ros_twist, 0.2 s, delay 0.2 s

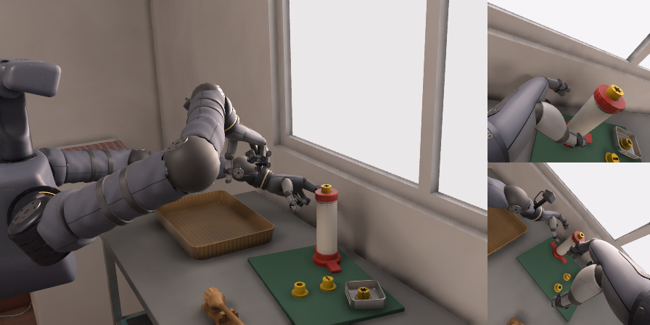R 541 -106 309, 0 0 -100, 97 23 0, 85, tips 15 -3 125, 23 97 126, 6 97 126, -10 40 66, -21 39 59. L 765 -37 156, 14 -86 -50, -99 -16 0, 90, tips 15 6 124, 24 -99 125, 6 -99 125, -10 -41 64, -21 -39 58. Base. Camera 12 -1266 725, 39 87 -29, 90 -43 -5

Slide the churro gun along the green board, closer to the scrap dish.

right_twist: {linear: {x: 0.000, y: 0.000, z: 0.000}, angular: {x: 0.00, y: 0.00, z: 0.00}}
right_gripper: {position: 0.086}
right_thumb: {thumb_x: 0.000, thumb_y: 0.000, thumb_z: 0.000}
right_index: {index_x: 0.000, index_y: 0.000, index_z: 0.000}
right_middle: {middle_x: 0.000, middle_y: 0.000, middle_z: 0.000}
right_ring: {ring_x: 0.000, ring_y: 0.000, ring_z: 0.000}
right_little: {little_x: 0.000, little_y: 0.000, little_z: 0.000}
left_twist: {linear: {x: -0.010, y: 0.046, z: 0.029}, angular: {x: 0.00, y: 0.00, z: 0.00}}
left_gripper: {position: 0.090}
left_thumb: {thumb_x: 0.000, thumb_y: 0.000, thumb_z: 0.000}
left_index: {index_x: 0.000, index_y: 0.000, index_z: 0.000}
left_middle: {middle_x: 0.000, middle_y: 0.000, middle_z: 0.000}
left_ring: {ring_x: 0.000, ring_y: 0.000, ring_z: 0.000}
left_little: {little_x: 0.000, little_y: 0.000, little_z: 0.000}
cmd_vel: {linear: {x: 0.000, y: 0.000}, angular: {z: 0.00}}
